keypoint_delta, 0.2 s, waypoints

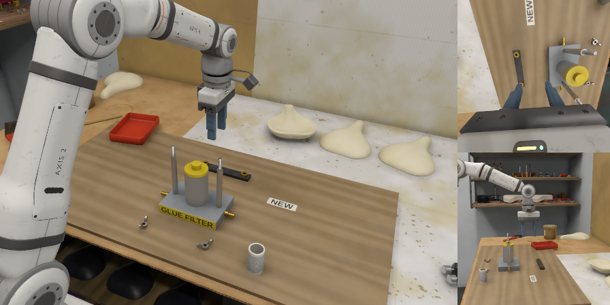R -15 475 855, 1 100 1, -40 1 -92, 47. Base. Camera 657, 2 54 84, 100 -3 0

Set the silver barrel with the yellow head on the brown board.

R477499449510500522490499476 B500500500
